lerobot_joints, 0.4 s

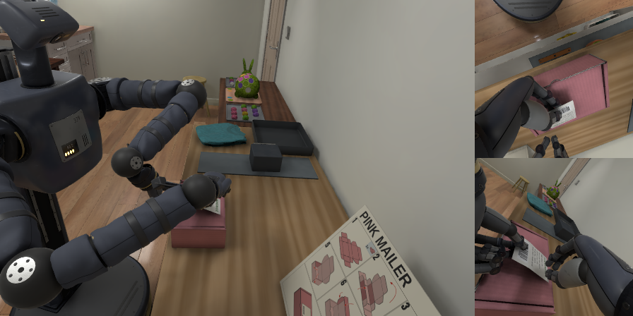R joints 69 31 -63 89 110 -62 -46, 531 4 913, -1 34 -94, -3 94 34, 3, tips 15 38 125, 24 55 126, 6 56 125, -10 40 67, -21 39 60. L joints 101 0 -105 106 -103 103 138, 455 23 891, 76 57 -30, 29 11 95, 0, tips 15 -39 124, 23 -51 126, 6 -50 123, -10 -43 56, -22 -42 51. Torso joints 583. Base. Camera 714 -623 1428, -16 85 -50, 97 23 8
{"right_j1.pos": 69.2, "right_j2.pos": 31.1, "right_j3.pos": -62.6, "right_j4.pos": 88.5, "right_j5.pos": 109.7, "right_j6.pos": -62.4, "right_j7.pos": -45.9, "right_grip.pos": 3, "right_thumb_x.pos": 15.1, "right_thumb_y.pos": 37.9, "right_thumb_z.pos": 124.5, "right_index_x.pos": 23.6, "right_index_y.pos": 55.2, "right_index_z.pos": 125.8, "right_middle_x.pos": 6.1, "right_middle_y.pos": 56.1, "right_middle_z.pos": 125.2, "right_ring_x.pos": -9.9, "right_ring_y.pos": 40.0, "right_ring_z.pos": 66.6, "right_little_x.pos": -21.5, "right_little_y.pos": 39.1, "right_little_z.pos": 60.1, "left_j1.pos": 100.5, "left_j2.pos": -0.2, "left_j3.pos": -105.0, "left_j4.pos": 105.6, "left_j5.pos": -103.4, "left_j6.pos": 102.7, "left_j7.pos": 138.4, "left_grip.pos": 0, "left_thumb_x.pos": 14.9, "left_thumb_y.pos": -39.3, "left_thumb_z.pos": 123.8, "left_index_x.pos": 23.2, "left_index_y.pos": -51.0, "left_index_z.pos": 125.8, "left_middle_x.pos": 6.2, "left_middle_y.pos": -50.0, "left_middle_z.pos": 122.7, "left_ring_x.pos": -10.1, "left_ring_y.pos": -43.3, "left_ring_z.pos": 55.8, "left_little_x.pos": -22.0, "left_little_y.pos": -42.1, "left_little_z.pos": 50.9, "t1.pos": 582.7, "forward.pos": 0.0, "left.pos": 0.0, "turn_left.pos": 0.0}

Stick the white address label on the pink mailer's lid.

{"right_j1.pos": 66.8, "right_j2.pos": 26.8, "right_j3.pos": -64.6, "right_j4.pos": 87.2, "right_j5.pos": 105.7, "right_j6.pos": -58.6, "right_j7.pos": -45.3, "right_grip.pos": 3, "right_thumb_x.pos": 15.2, "right_thumb_y.pos": 38.0, "right_thumb_z.pos": 124.5, "right_index_x.pos": 23.2, "right_index_y.pos": 54.7, "right_index_z.pos": 125.3, "right_middle_x.pos": 6.6, "right_middle_y.pos": 55.9, "right_middle_z.pos": 125.2, "right_ring_x.pos": -10.7, "right_ring_y.pos": 40.1, "right_ring_z.pos": 66.0, "right_little_x.pos": -21.2, "right_little_y.pos": 39.2, "right_little_z.pos": 60.1, "left_j1.pos": 100.5, "left_j2.pos": -0.3, "left_j3.pos": -105.0, "left_j4.pos": 105.6, "left_j5.pos": -103.4, "left_j6.pos": 102.7, "left_j7.pos": 138.4, "left_grip.pos": 0, "left_thumb_x.pos": 15.1, "left_thumb_y.pos": -49.1, "left_thumb_z.pos": 120.6, "left_index_x.pos": 22.6, "left_index_y.pos": -45.6, "left_index_z.pos": 123.3, "left_middle_x.pos": 5.7, "left_middle_y.pos": -45.0, "left_middle_z.pos": 120.1, "left_ring_x.pos": -10.2, "left_ring_y.pos": -43.0, "left_ring_z.pos": 55.8, "left_little_x.pos": -21.5, "left_little_y.pos": -41.7, "left_little_z.pos": 51.3, "t1.pos": 582.7, "forward.pos": 0.0, "left.pos": 0.0, "turn_left.pos": 0.0}
